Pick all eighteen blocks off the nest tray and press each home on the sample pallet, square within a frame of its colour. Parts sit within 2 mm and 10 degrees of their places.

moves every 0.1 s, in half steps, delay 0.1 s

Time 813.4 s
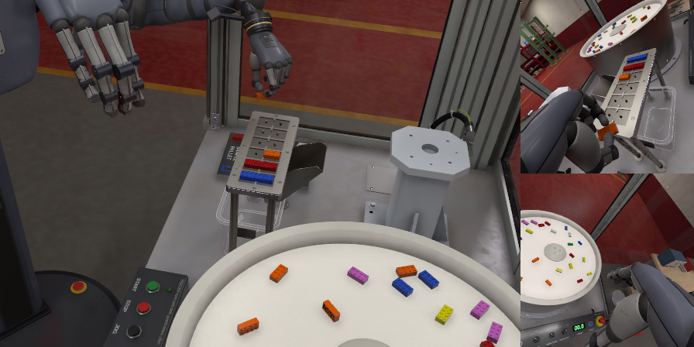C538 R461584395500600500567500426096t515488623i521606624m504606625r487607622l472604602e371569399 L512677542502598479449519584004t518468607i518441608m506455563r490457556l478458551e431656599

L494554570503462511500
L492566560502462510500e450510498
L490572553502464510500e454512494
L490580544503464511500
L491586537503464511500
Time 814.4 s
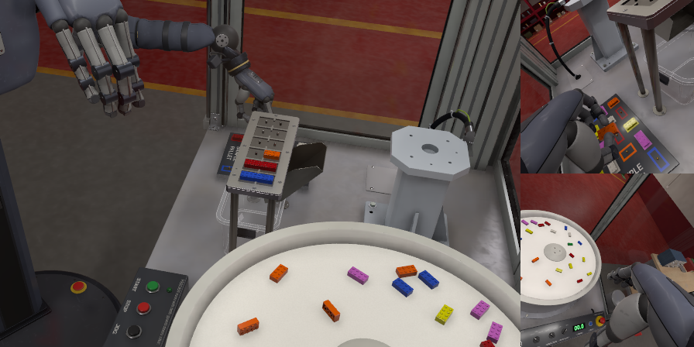C538 R461584395500600500567500426096t515488623i521606624m504606625r487607622l472604602e371569399 L508717568494598481405501532004t518468607i518441608m506455563r490457556l478458551e410667593

L497564506503474508500
L497548503503484505500
L500538500
L500522500
hold
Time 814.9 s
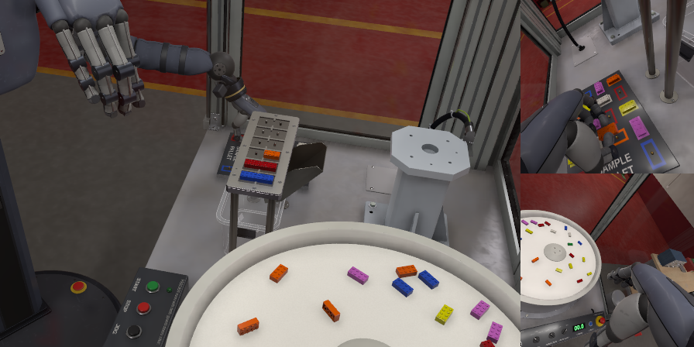C538 R461584395500600500567500426096t515488623i521606624m504606625r487607622l472604602e371569399 L507733570492598482401494514004t518468607i518441608m506455563r490457556l478458551e409672586

hold
hold
L499516501498500496500
L499534501495500493500
L499538499
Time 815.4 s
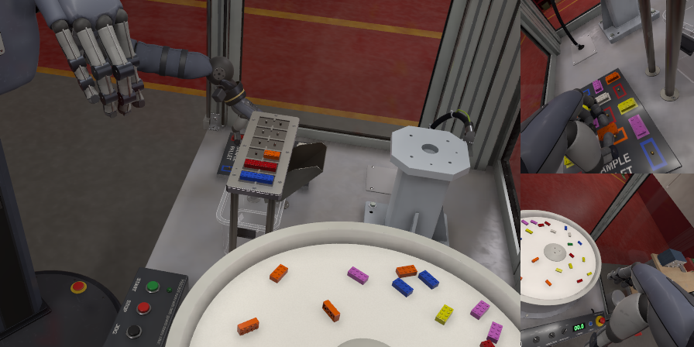C538 R461584395500600500567500426096t515488623i521606624m504606625r487607622l472604602e371569399 L507737570493598481401496514004t517468607i518441608m506455563r490457556l478458551e409673585

L500530500500502497500
L500522500
L500514500
L500510500
L500508500
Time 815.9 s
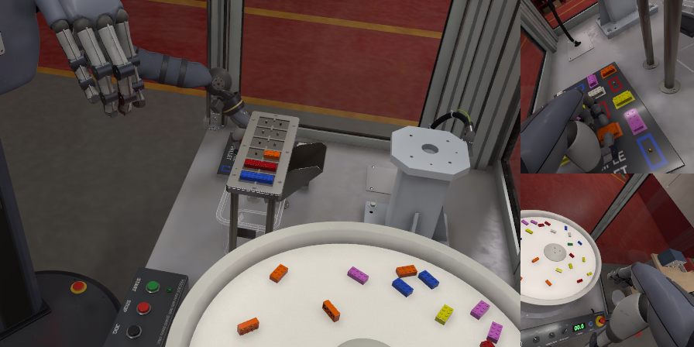C538 R461584395500600500567500426096t515488623i521606624m504606625r487607622l472604602e371569399 L507743570495598480401498515004t518468607i518441608m506455563r490457556l478458551e410675583

L500510500
L500512500
L500514500
L500512500
hold
